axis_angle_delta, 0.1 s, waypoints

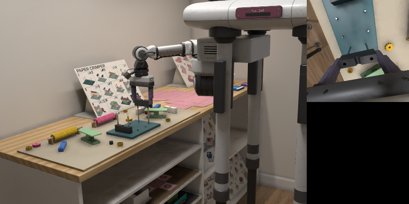R 622 -71 994, 0 1 -100, 100 0 0, 83. Base. Camera -369 1233 1381, 56 -79 -23, -82 -57 -4

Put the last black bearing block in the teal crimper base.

position: 0.0 0.0 -0.2; rotation: -0.21 -0.98 -0.01 0.1; gripper: 7.3
base: 0.0 0.0 0.0
